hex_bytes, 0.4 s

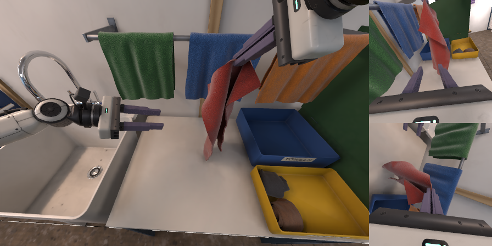R 138 104 327, -16 67 73, -15 -74 65, 3. L -92 294 313, 88 36 30, 26 16 -95, 52. Base. Head 0 45. Camera 1357, 0 71 71, 100 0 0

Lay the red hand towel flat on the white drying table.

8417F27F67F2A45601FFF98D7E377073079B801985800800800800800
